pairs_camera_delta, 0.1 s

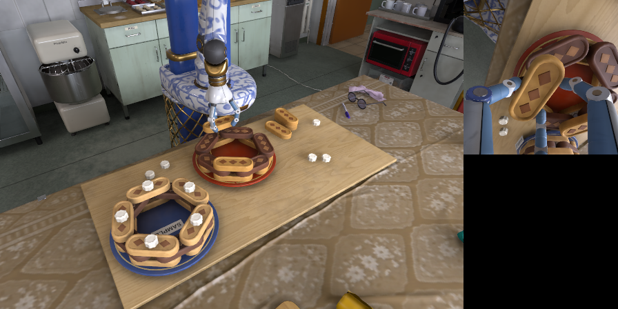R -38 -113 1081, 6 82 57, 54 45 -71, 67, tips 0 -43 147, 35 21 147, -35 21 146. Base. Camera 706, -1 -78 -62

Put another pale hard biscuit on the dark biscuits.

position x=-1 y=+1 z=+3 rotation rx=+0.5 ry=+0.0 rz=+0.0 grip=-15 thumb thumb_x=+0 thumb_y=+7 thumb_z=-2 index index_x=-7 index_y=-5 index_z=-1 middle middle_x=+6 middle_y=-4 middle_z=-2 | base forward=+0 left=+0 turn_left=+0.0
